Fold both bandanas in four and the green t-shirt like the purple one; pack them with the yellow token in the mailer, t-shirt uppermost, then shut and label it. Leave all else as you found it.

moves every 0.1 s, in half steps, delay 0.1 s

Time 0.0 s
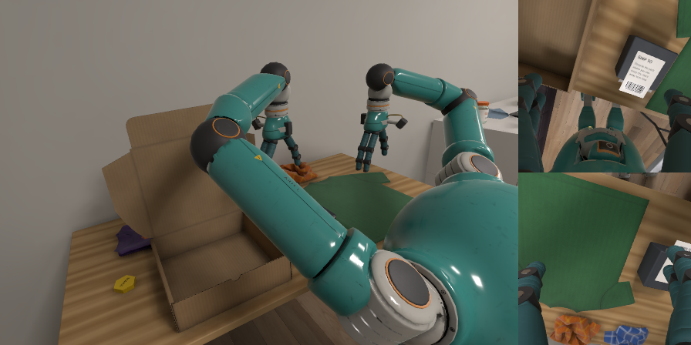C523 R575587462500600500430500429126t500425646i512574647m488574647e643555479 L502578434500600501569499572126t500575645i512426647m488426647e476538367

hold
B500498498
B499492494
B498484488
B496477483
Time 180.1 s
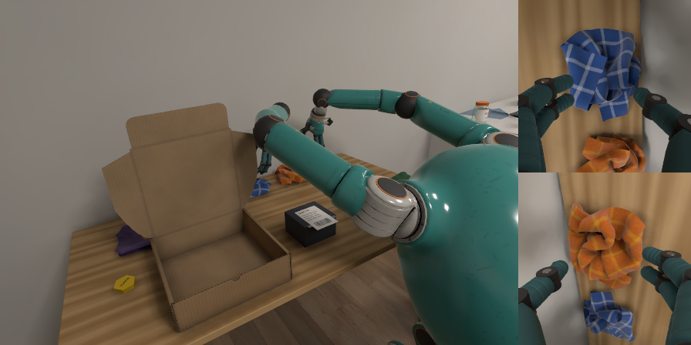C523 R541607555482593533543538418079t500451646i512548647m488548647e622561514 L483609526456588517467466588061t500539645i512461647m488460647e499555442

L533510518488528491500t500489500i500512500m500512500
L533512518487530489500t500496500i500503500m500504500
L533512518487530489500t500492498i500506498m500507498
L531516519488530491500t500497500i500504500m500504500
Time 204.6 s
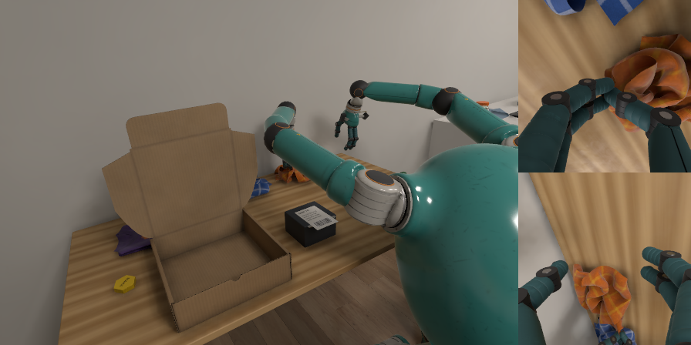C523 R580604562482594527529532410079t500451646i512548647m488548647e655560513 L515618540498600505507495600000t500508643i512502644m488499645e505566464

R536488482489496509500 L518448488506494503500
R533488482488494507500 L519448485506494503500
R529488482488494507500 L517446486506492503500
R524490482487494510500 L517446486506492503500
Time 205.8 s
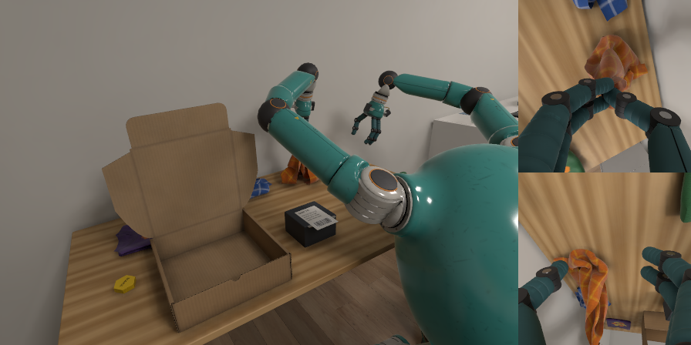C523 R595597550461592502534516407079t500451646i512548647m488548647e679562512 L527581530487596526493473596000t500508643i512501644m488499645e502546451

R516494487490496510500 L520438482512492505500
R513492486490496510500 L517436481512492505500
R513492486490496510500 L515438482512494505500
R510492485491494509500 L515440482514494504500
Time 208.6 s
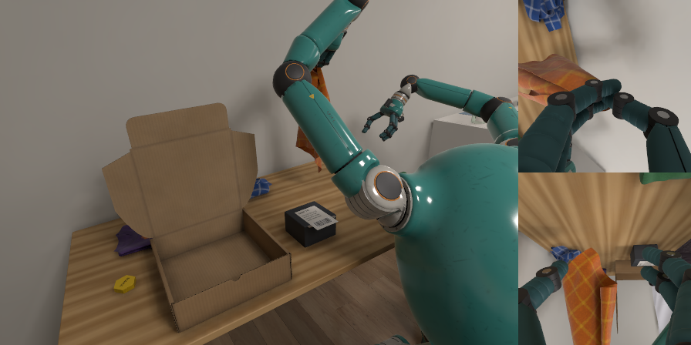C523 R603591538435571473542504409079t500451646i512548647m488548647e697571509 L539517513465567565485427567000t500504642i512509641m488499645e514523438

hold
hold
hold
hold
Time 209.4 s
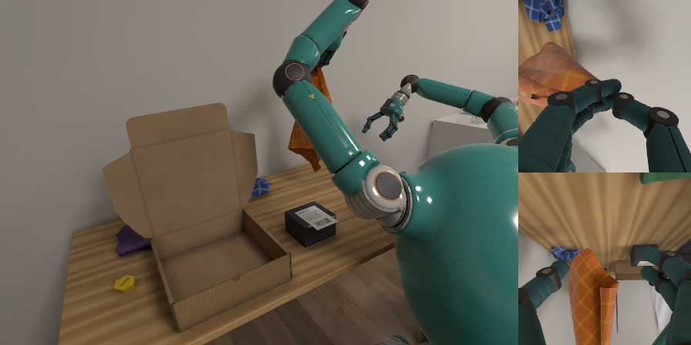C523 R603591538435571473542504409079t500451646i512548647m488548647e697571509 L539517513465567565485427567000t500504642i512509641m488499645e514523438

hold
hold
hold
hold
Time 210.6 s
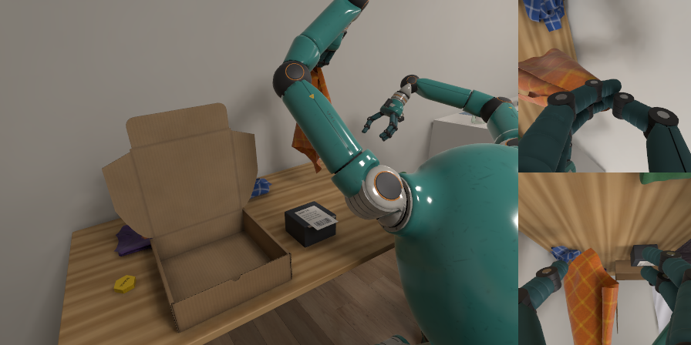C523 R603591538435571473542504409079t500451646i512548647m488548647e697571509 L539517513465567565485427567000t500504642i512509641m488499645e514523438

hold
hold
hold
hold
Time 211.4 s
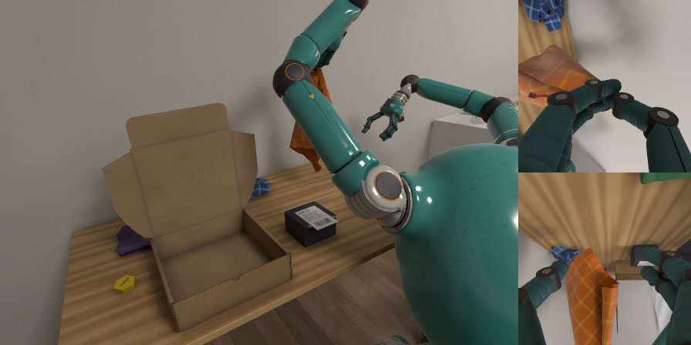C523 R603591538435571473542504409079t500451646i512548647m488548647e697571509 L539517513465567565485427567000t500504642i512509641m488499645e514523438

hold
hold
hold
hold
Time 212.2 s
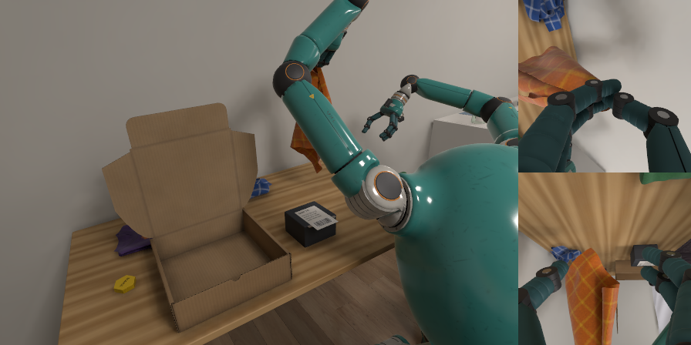C523 R603591538435571473542504409079t500451646i512548647m488548647e697571509 L539517513465567565485427567000t500504642i512509641m488499645e514523438

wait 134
R501500497499502503500t500509500i500493500m500492500
R499498494499504503500t500513500i500488500m500488500
R497498490499508503500i500488500m500488500
R496496484497512504500t500511500i500488500m500488500
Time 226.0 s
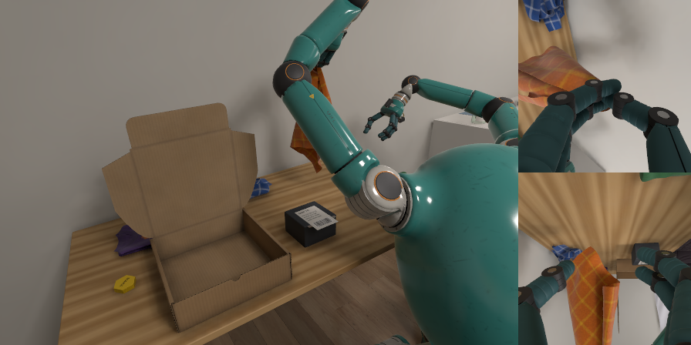C523 R603591537433570474540504409062t500460646i512540647m488540647e698571508 L539517513465567565485427567000t500504642i512508641m488499645e514523438

R495494478498516505500t500502500i500498500m500498500
R493492474498522508500t500512498i500491499m500491499e537490477
R488492470498526508500t500505500i500495500m500495500e542488472
R486492467497530511500i500495500m500495500e539486471
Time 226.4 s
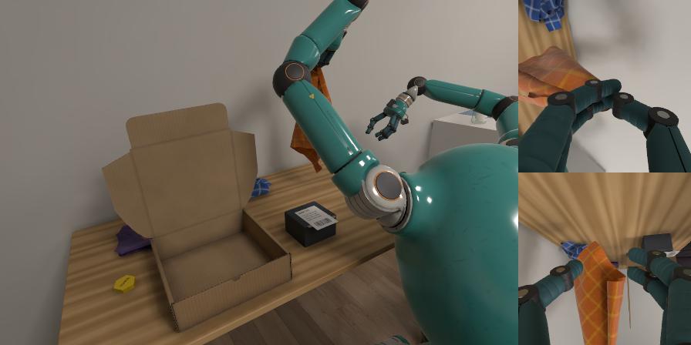C523 R601590532427566483527504404043t500470645i512531646m488531646e704570505 L539517513465567565485427567000t500504642i512508641m488499645e514523438

R484492463497530511500t500508498i500493499m500493499
R484492463497530511500t500499500i500499500m500499500
R482492464497532511500 L500500500
R481492465497532511500
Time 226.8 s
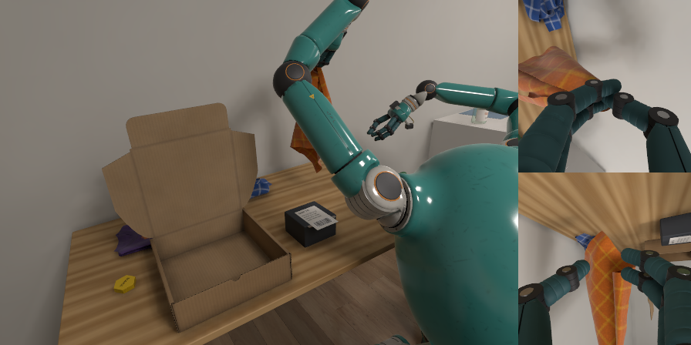C523 R597588525420560499504503400035t500474645i512526646m488526646e711567499 L539517513465567565485427567000t500504642i512508641m488499645e514523438

R480492468496530509500
R480494468496532509500
R477494467499532510500
R474494466500532509500
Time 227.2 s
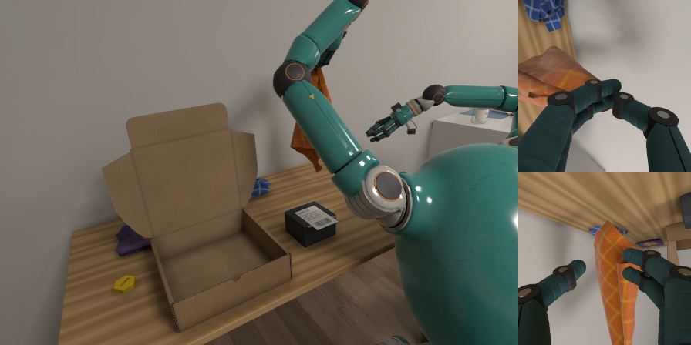C523 R593586518418554517480501402039t500471645i512527647m488527646e714564496 L539517513465567565485427567000t500504642i512508641m488499645e514523438

R474496466500532509500
R474496466503532510500
R473494467505532509500e448482529
R469492469507530508500e430486539
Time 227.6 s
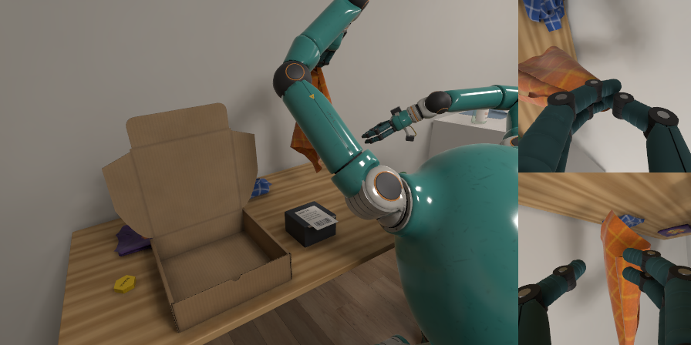C523 R587585511421549537459501409039t500471645i512527647m488527646e709561498 L539517513465567565485427567000t500504642i512508641m488499645e514523438

R467496470509520504500e417528556
R474498478505510502500e415586566
R491498491500510504500e419628561 Le500498500
R494492497501510506500e404644549
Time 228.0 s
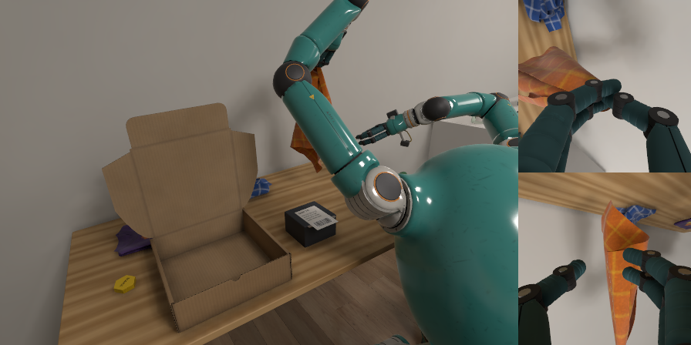C523 R581583506425544549447504415039t500471645i512527647m488527646e693567509 L539517513465567565485427567000t500504642i512508641m488499645e514523438

R486490492507508505500e367654533
R486492492506510503500e340658509
R497504495497516504500e342644480
R490508490496524505500
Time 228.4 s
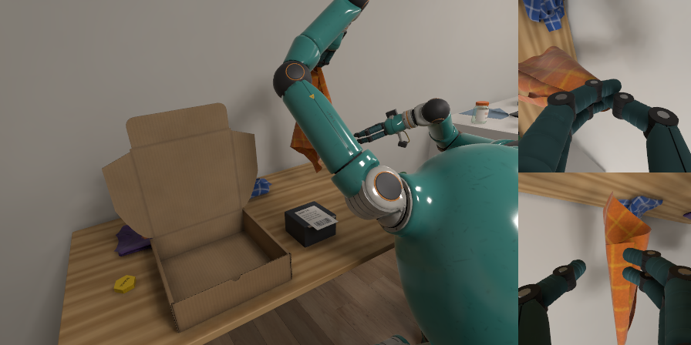C523 R580582505427541555441503419039t500471645i512527647m488527646e667599516 L539517513465567565484427567000t500504642i512508641m488499645e514523438

R473502476501530506500e433448503
R463498470506534506500e469358518
R463498475506534506500e477320508
R462498480505532504500e466312484 Le501500502
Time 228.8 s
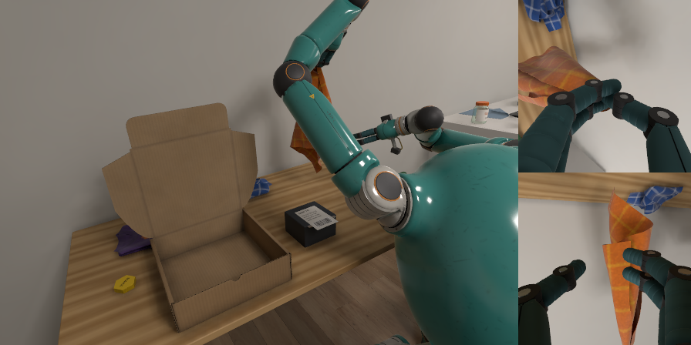C523 R575582500439537570424500435039t500471645i512527647m488527646e650594516 L539517513465567565485427567000t500504642i512508641m488499645e514523438

R463500484504530503500e453330460
R466500484504528503500e446362448
R472500486502526503500e445400446
R475498489501520502500e455428452
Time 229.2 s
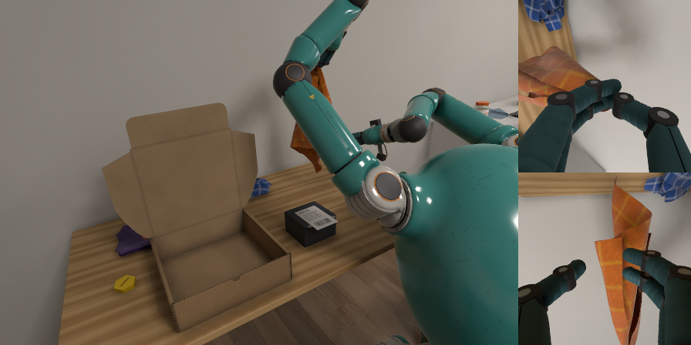C523 R567582497455532583412500453039t500471645i512527647m488527646e640559509 L539517513465567565485427567000t500504642i512508641m488499645e514523438

R482498492501514502500e465454462
R488500495500510500500e477474476
R492500498500506500500e488484486
Re494494494
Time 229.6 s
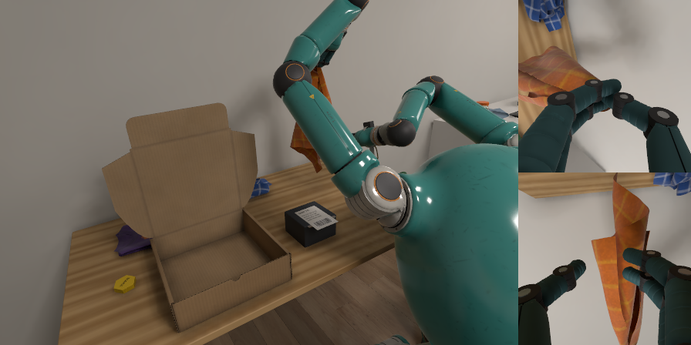C523 R564582496464531588407499462039t500471645i512527647m488527646e632548501 L539517513465567565485427567000t500504642i512508641m488499645e514523438

hold
hold
hold
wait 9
R498504505e503494498
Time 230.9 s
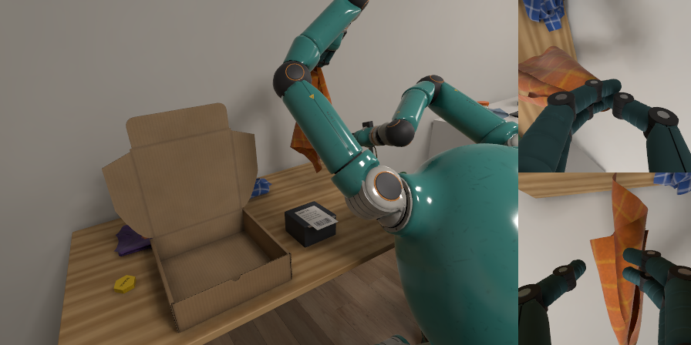C523 R564582496464531588407499462039t500471645i512527647m488527646e631547500 L539517513465567565485427567000t500504642i512508641m488499645e514523438

R497506511e507488496
R495506519e513480495
R493508524e515478494
R491510528e514478492
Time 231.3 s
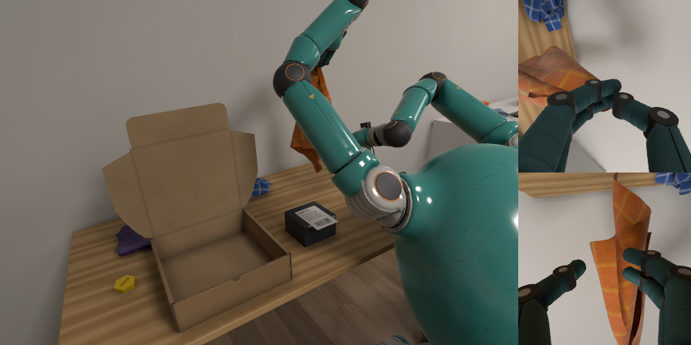C523 R563583499464531588407499462039t500471645i512527647m488527646e633544499 L539517513465567565485427567000t500504642i512508641m488499645e514523438

R491510528501500497500e511490499 L500500500
R491510530e507504505
R489510529500502500500e505508509
R489510529
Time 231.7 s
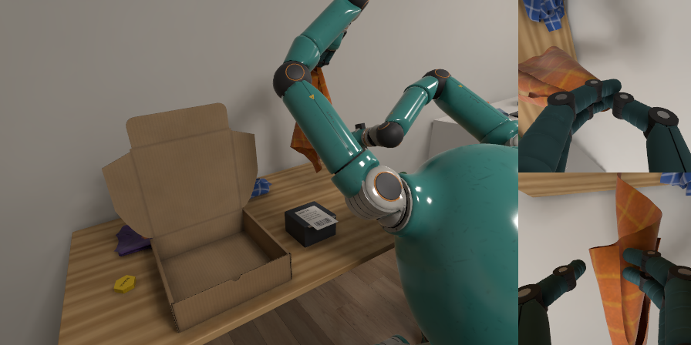C523 R561585505465531588407501463039t500471645i512527647m488527646e635542499 L539517513465567565485427567000t500504642i512508641m488499645e514523438

R490510526500504500500
R491506521
R492504514500502500500
hold
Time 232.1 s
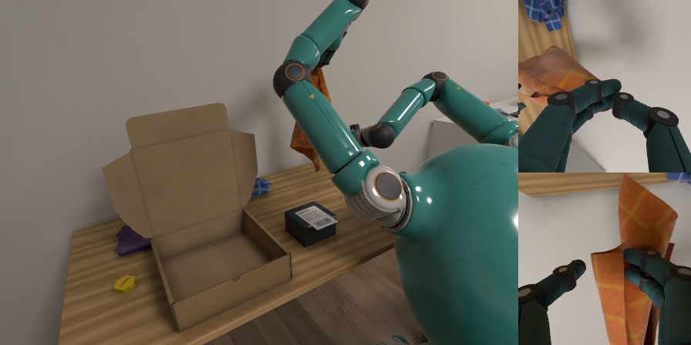C523 R559587510467531589406500465039t500471645i512527647m488527646e635544500 L539517513465567565485427567000t500504642i512508641m488499645e514523438

hold
hold
hold
hold
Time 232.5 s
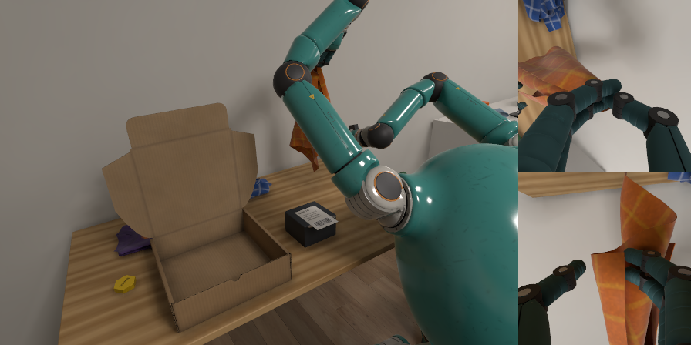C523 R558587511467531589406500465039t500471645i512527647m488527646e634545500 L539517513465567565485427567000t500504642i512508641m488499645e514523438

hold
hold
R501500502
hold
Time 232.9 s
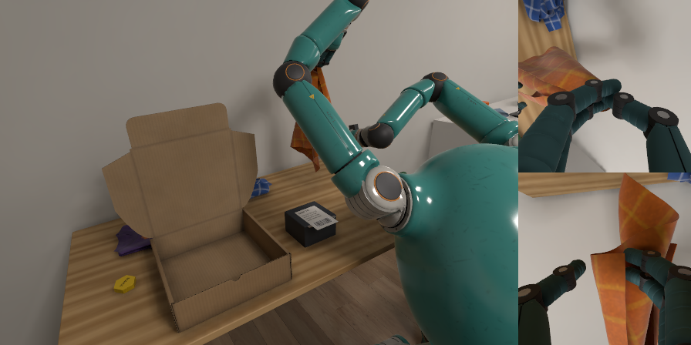C523 R558587511467531589406500465039t500471645i512527647m488527646e634545500 L539517513465567565485427567000t500504642i512508641m488499645e514523438

R500500500
hold
hold
hold
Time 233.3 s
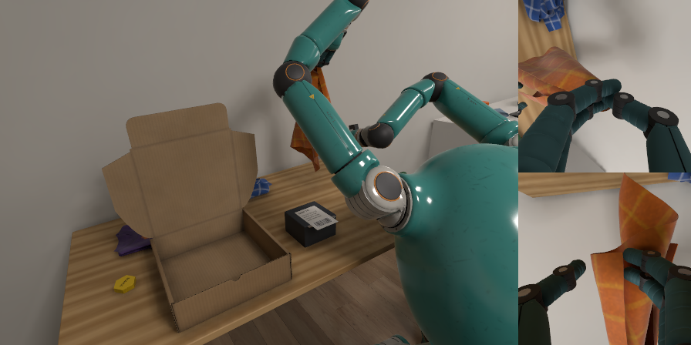C523 R558587511467531589406500465039t500471645i512527647m488527646e635545500 L539517513465567565485427567000t500504642i512508641m488499645e514523438

hold
hold
hold
hold
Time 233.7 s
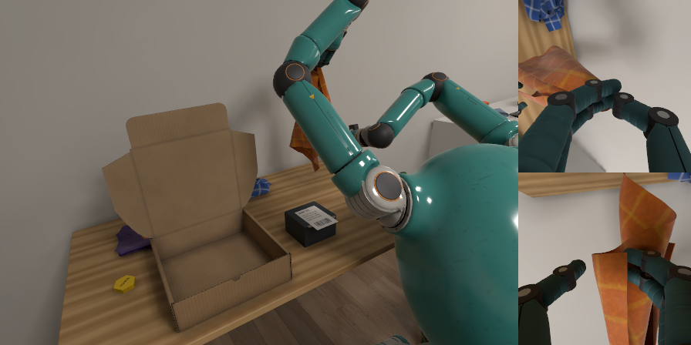C523 R558587511467531589406500465039t500471645i512527647m488527646e635545500 L539517513465567565485427567000t500504642i512508641m488499645e514523438

hold
hold
hold
hold
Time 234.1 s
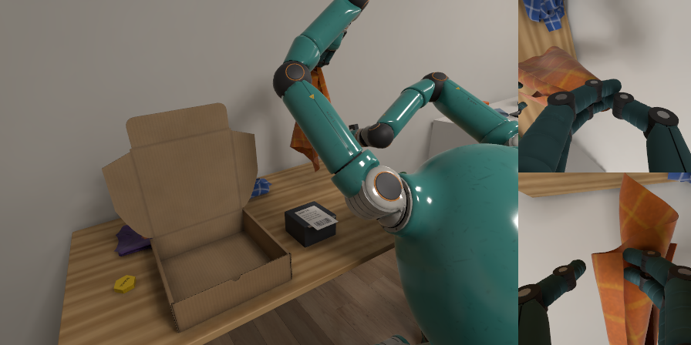C523 R558587511467531589406500465039t500471645i512527647m488527646e634545500 L539517513465567565485427567000t500504642i512508641m488499645e514523438

hold
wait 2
R498500501t500502500i500498500m500498500
R497498502t500505500i500495500m500496500
R497498502m500496500
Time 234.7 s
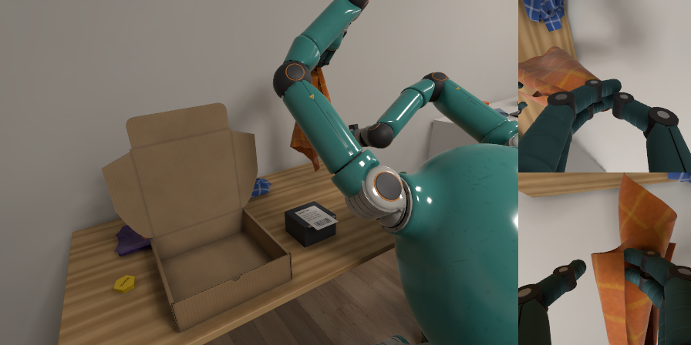C523 R558587511467531589406500465037t500472645i512527647m488527646e634545500 L539517513465567565485427567000t500504642i512508641m488499645e514523438

R497496504t500504500i500495500m500496500
R497496504t500504500i500495500m500496500
Rt500504500i500495500m500496500
R498500501t500504500i500495500m500496500
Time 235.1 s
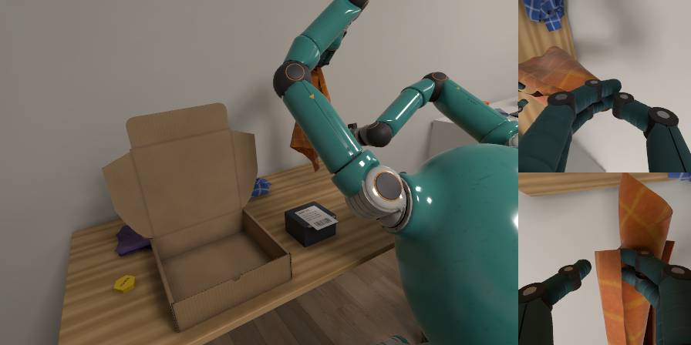C523 R558586512467531589406500465026t500477645i512520647m488522646e635545500 L539517513465567565485427567000t500504642i512508641m488499645e514523438

Rt500504500i500495500m500496500
Rt500504500i500495500m500496500
R500500500t500504500i500495500m500496500
Rt500504500i500495500m500496500
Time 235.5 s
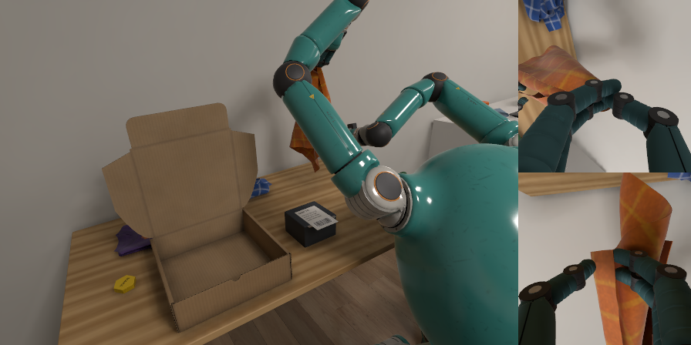C523 R557586512467531589406500465016t500482645i512515647m488517646e634545500 L539517513465567565485427567000t500504642i512508641m488499645e514523438

Rt500504500i500495500m500496500
Rt500504500i500495500m500496500
Rt500504500i500495500m500496500
Rt500504500i500495500m500496500
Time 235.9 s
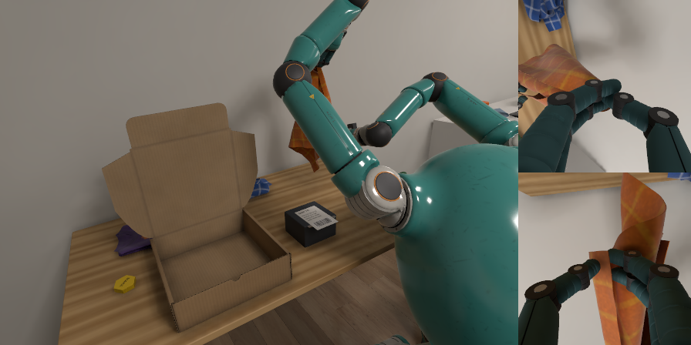C523 R557586512467531589406500465006t500487645i512509647m488512646e634545500 L539517513465567565485427567000t500504642i512508641m488499645e514523438

Rt500504500i500495500m500495500
Rt500504500i500495500m500495500
Rt500504500i500495500m500495500
Rt500505500m500495500
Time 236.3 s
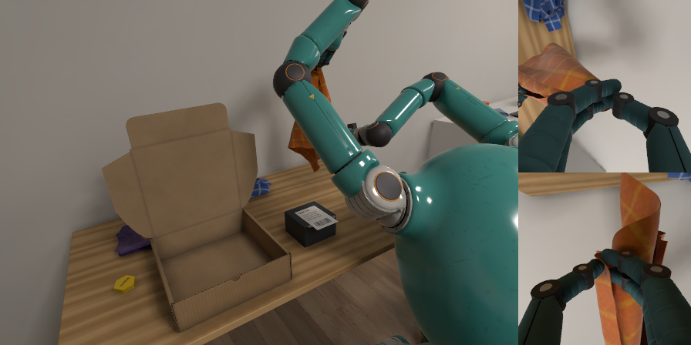C523 R557586512467531589406500465000t500491645i512504647m488507647e634545500 L539517513465567565485427567000t500504642i512508641m488499645e514523438

Rt500505500m500495500
Rt500506500m500494500
Rt500507497i500492497m500495498
Rt500519490i500483492m500486493
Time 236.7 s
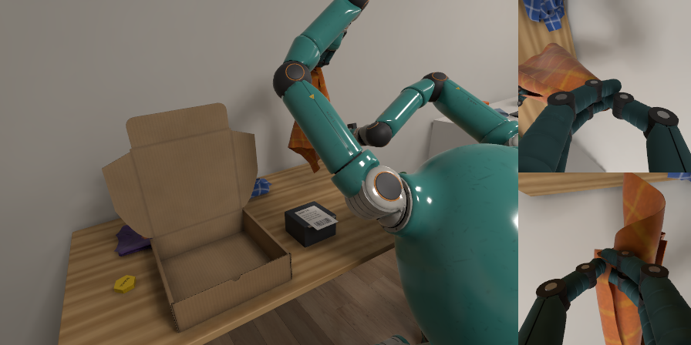C523 R557586512467531589406500465000t500493647i512505649m488505648e634545500 L539517513465567565485427567000t500504642i512508641m488499645e514523438

Rt500528482i500476486m500478487
Rt500529480i500476485m500476486
Rt500528481
Rt500527482i500478487
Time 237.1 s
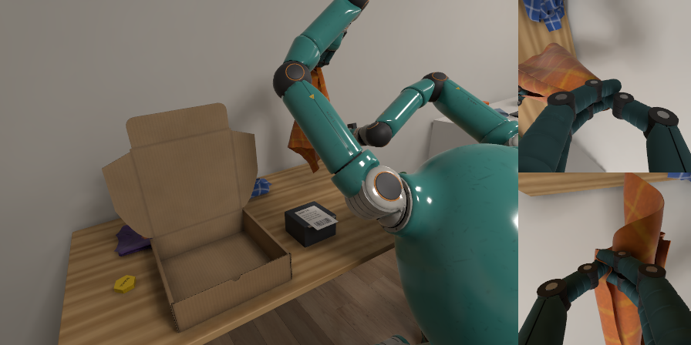C523 R557586512467531589406500465000t500496645i512500647m488504647e634545500 L539517513465567565485427567000t500504642i512508641m488499645e514523438

hold
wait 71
R503498501499498498500 L499500498
R506496503500496496500 L496500497
R507494505500496496500 L496500497
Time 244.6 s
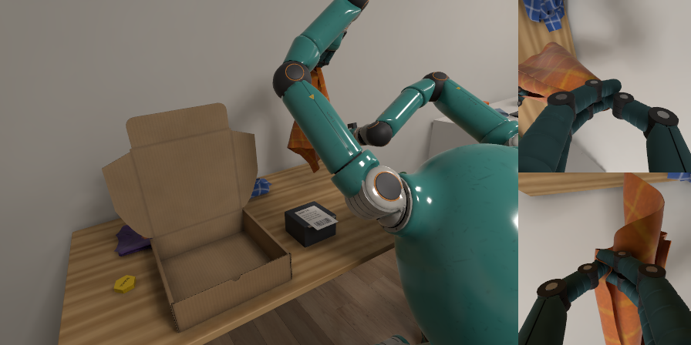C523 R558586512467531589406501465000t500496645i512500647m488504647e635545500 L539517513465567565485427567000t500504642i512508641m488499645e514523438

R510492506499496494500 L495500498499500498500
R513490507500494491500 L494500497499498498500
R515488510500490488500 L490502494
R518486513500488488500 L490502494499498498500
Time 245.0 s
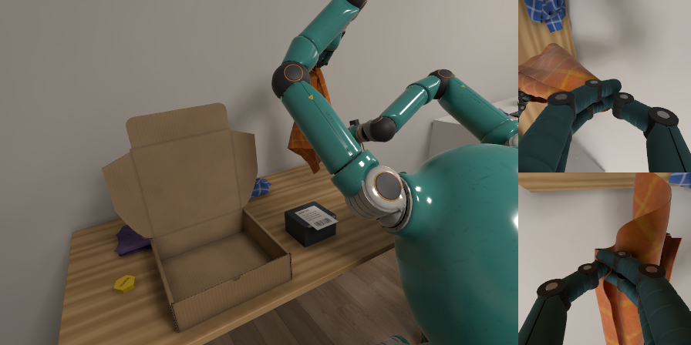C523 R560584513465533587408506461000t500496645i512500647m488504647e639543501 L538517513465568565483427567000t500504642i512508641m488499645e513524438

R520484512499488487500 L490504494
R520482512500488484500 L489504492
R521480513499488482500 L488506491499498498500
R521480513499486482500 L488506491
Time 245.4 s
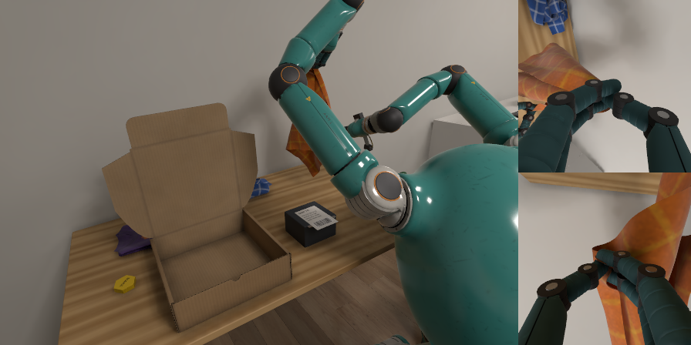C523 R564581516461537584413516453000t500496645i512500646m488504647e649541502 L535518511465568564482428567000t500504642i512508641m488499645e511524436

R523480512499486482500 L489506492501498497500
R522480511499486482500e547508510 L489508492
R520480512498486485500 L489508492498498497500
R519482514500486484500 L489508492
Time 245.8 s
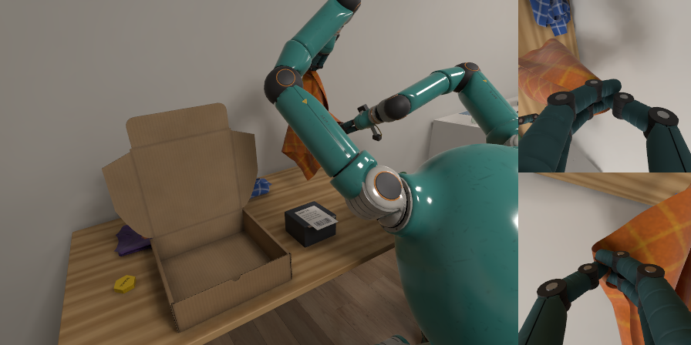C523 R569577518458543580422527444000t500496645i512499646m488504647e659540503 L533520509466569564480428566000t500504642i512508641m488499645e508525435

R520480512501486481500 L489508492499498498500
R519478510500486479500 L488510491499498498500
R519476510501484477500e531502499 L487512489498498497500
R517476511503484476500e527508503 L490512490498498497500
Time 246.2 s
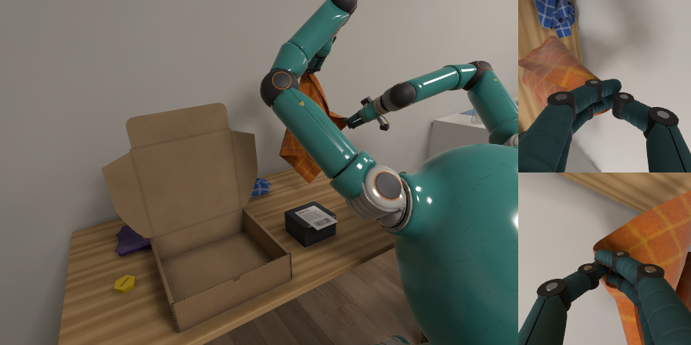C523 R573572521456549575433537436000t500496645i512498646m488504647e668539503 L530522507466570563478429567000t500504642i512508641m488499645e506527434

R517478511503484476500e523504501 L490514490498498497500
R518476508503484476500 L489516488498498497500
R518474508503484476500 L489518485498498497500
R518476508503484476500i500481488 L490520487498498497500
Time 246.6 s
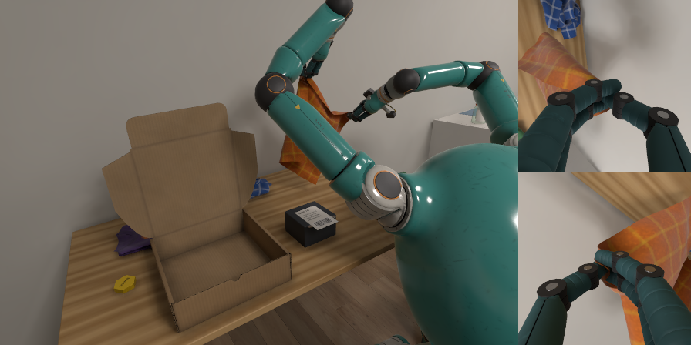C523 R577567523456556571449549430000t500496645i512498646m488504647e673540503 L528525505467572561475431567000t500504642i512508641m488499645e503528432

R517476509503484476500e510500497 L490520487498498497500
R514478508503484476500e502506503 L493522488498498497500
R514480508502486474500e499502503 L493522488498498497500
R513482507503484473500 L495522487498498497500
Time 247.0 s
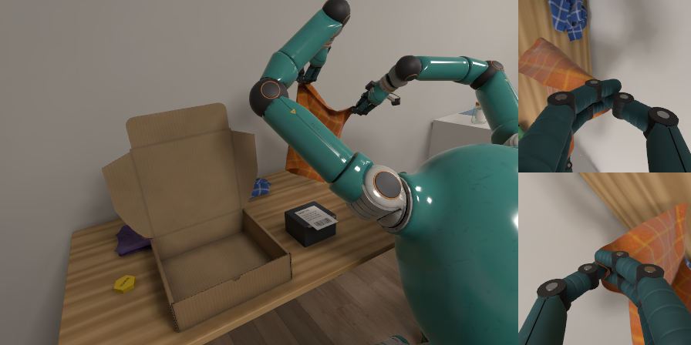C523 R581562524459562567467558425000t500496645i512498646m488504647e676540502 L527530502468573560472432568000t500504642i512508641m488499645e499531430

R511484503503484476500 L495524487497498495500
R511486503502484478500 L497524490495498496500
R511486503500484479500 L497524490495498496500
R509488504498484480500 L499524489494498497500
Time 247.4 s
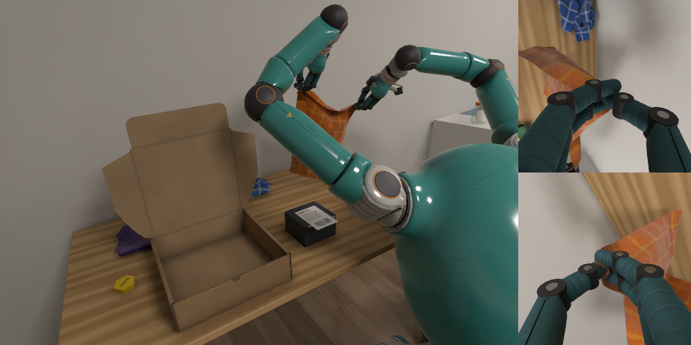C523 R583559525463569563487563423000t500496645i512498646m488504647e676538501 L526535500469575558469434569000t500504642i512508641m488499645e496533428

R508488502498482480500 L500528488493498495500
R508490502498482480500 L500528488493498495500m500519489
R509490500496484481500 L498530488494498494500
R509492500496484480500 L499532487494498494500
